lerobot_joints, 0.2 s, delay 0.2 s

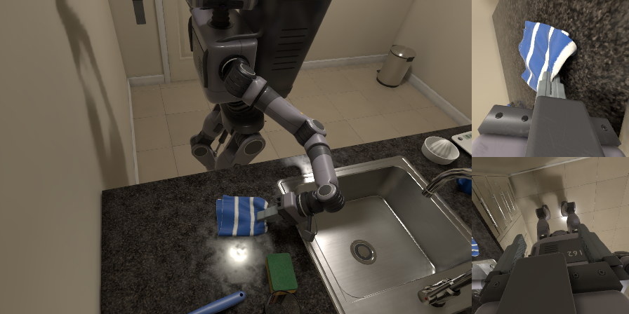R joints 150 -4 -107 58 151 -107 62, 341 23 1275, 0 0 -100, 0 -100 0, 94. L joints 117 143 -92 76 116 -95 -173, 91 664 931, 73 -27 -63, -59 22 -78, 5. Torso joints 351. Camera 346 1049 1677, -24 -63 -74, -96 28 7
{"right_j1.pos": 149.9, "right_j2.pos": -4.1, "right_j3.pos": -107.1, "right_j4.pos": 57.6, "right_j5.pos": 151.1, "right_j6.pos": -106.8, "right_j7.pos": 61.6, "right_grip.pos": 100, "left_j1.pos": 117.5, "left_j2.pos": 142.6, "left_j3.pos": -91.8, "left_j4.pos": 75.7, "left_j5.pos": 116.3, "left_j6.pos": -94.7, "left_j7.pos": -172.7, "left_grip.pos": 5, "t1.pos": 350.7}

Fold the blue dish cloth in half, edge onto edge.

{"right_j1.pos": 149.8, "right_j2.pos": -4.1, "right_j3.pos": -107.1, "right_j4.pos": 57.6, "right_j5.pos": 151.1, "right_j6.pos": -106.7, "right_j7.pos": 61.7, "right_grip.pos": 100, "left_j1.pos": 117.2, "left_j2.pos": 142.4, "left_j3.pos": -91.9, "left_j4.pos": 75.8, "left_j5.pos": 116.1, "left_j6.pos": -94.7, "left_j7.pos": -172.4, "left_grip.pos": 30, "t1.pos": 350.7}
